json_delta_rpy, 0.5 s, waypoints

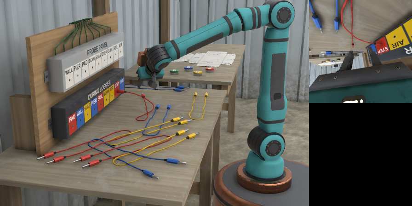R 627 -22 123, 28 -67 -69, 93 38 1, 44. Camera 593 1914 637, 0 -95 -30, -100 1 -1

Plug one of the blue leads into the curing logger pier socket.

{"arm": {"position": {"x": -47.0, "y": 35.9, "z": 3.3}, "rotation": {"roll": 1.7, "pitch": 1.2, "yaw": -31.9}}}
